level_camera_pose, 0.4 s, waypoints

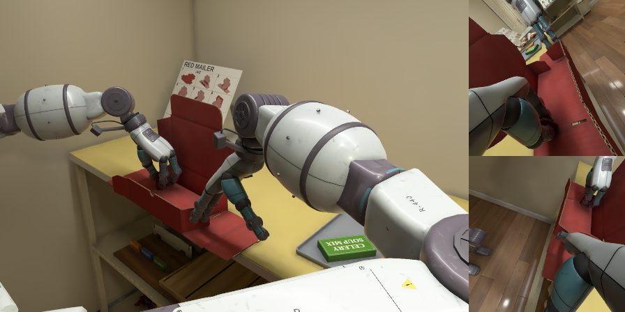R -5 454 656, 13 91 -40, -57 40 71, 119, tips 19 -37 140, 38 178 119, 4 191 124. L -204 503 980, 9 99 13, -87 2 49, 0, tips 20 -45 153, 30 -62 154, 5 -67 154. Base. Camera 1377, 0 40 92, 100 0 0
R499614414513591460443540571119t500500500i500500500m500500500 L449626495509599513413502549000t500500500i500500500m500500500 B500500500

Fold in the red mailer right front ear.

R499614416513591460442540571119m508496504 L449628495508599513413501549000t502488497i500506498m500503499
